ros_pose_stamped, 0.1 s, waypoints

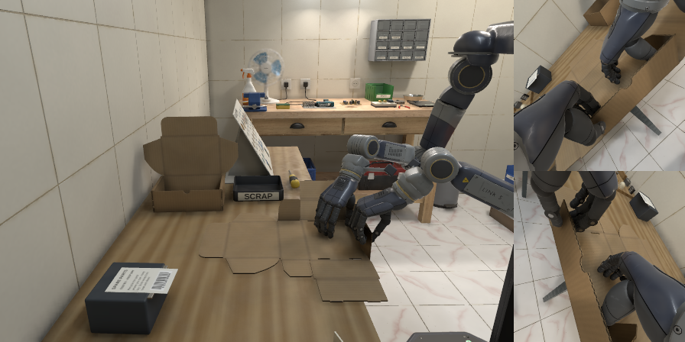R 474 -22 817, 2 -1 -100, 72 69 1, 75, tips 15 2 124, 21 92 125, 4 91 125, -12 92 122, -27 93 108. L 431 89 851, 8 -2 -100, -96 26 -9, 5, tips 10 -36 122, 17 -58 124, 4 -55 122, -12 -57 122, -28 -59 110. Base. Camera 699 874 1289, 0 -95 -32, -100 0 -1
right_pose: {position: {x: 0.4741, y: -0.0221, z: 0.8167}, orientation: {x: 0.393, y: 0.919, z: 0.000, w: 0.010}}
right_gripper: {position: 0.0748}
right_thumb: {thumb_x: 0.0146, thumb_y: 0.0015, thumb_z: 0.1243}
right_index: {index_x: 0.0211, index_y: 0.0921, index_z: 0.1255}
right_middle: {middle_x: 0.0043, middle_y: 0.0906, middle_z: 0.1250}
right_ring: {ring_x: -0.0125, ring_y: 0.0918, ring_z: 0.1220}
right_little: {little_x: -0.0273, little_y: 0.0929, little_z: 0.1079}
left_pose: {position: {x: 0.4310, y: 0.0891, z: 0.8511}, orientation: {x: -0.607, y: 0.793, z: -0.035, w: 0.025}}
left_gripper: {position: 0.0053}
left_thumb: {thumb_x: 0.0103, thumb_y: -0.0363, thumb_z: 0.1219}
left_index: {index_x: 0.0170, index_y: -0.0585, index_z: 0.1236}
left_middle: {middle_x: 0.0043, middle_y: -0.0548, middle_z: 0.1217}
left_ring: {ring_x: -0.0124, ring_y: -0.0567, ring_z: 0.1218}
left_little: {little_x: -0.0278, little_y: -0.0587, little_z: 0.1095}
base: {forward: 0.0000, left: 0.0000, turn_left: 0.000}

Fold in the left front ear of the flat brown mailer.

right_pose: {position: {x: 0.4678, y: -0.0210, z: 0.8007}, orientation: {x: 0.390, y: 0.921, z: -0.013, w: -0.006}}
right_gripper: {position: 0.0803}
right_thumb: {thumb_x: 0.0171, thumb_y: -0.0003, thumb_z: 0.1244}
right_index: {index_x: 0.0217, index_y: 0.0909, index_z: 0.1255}
right_middle: {middle_x: 0.0062, middle_y: 0.1001, middle_z: 0.1270}
right_ring: {ring_x: -0.0125, ring_y: 0.0912, ring_z: 0.1219}
right_little: {little_x: -0.0273, little_y: 0.0932, little_z: 0.1076}
left_pose: {position: {x: 0.4373, y: 0.0905, z: 0.8492}, orientation: {x: -0.627, y: 0.778, z: -0.035, w: 0.027}}
left_gripper: {position: 0.0031}
left_thumb: {thumb_x: 0.0113, thumb_y: -0.0401, thumb_z: 0.1205}
left_index: {index_x: 0.0166, index_y: -0.0591, index_z: 0.1237}
left_middle: {middle_x: 0.0043, middle_y: -0.0560, middle_z: 0.1221}
left_ring: {ring_x: -0.0124, ring_y: -0.0571, ring_z: 0.1218}
left_little: {little_x: -0.0278, little_y: -0.0598, little_z: 0.1095}
base: {forward: -0.0003, left: 0.0006, turn_left: 0.001}
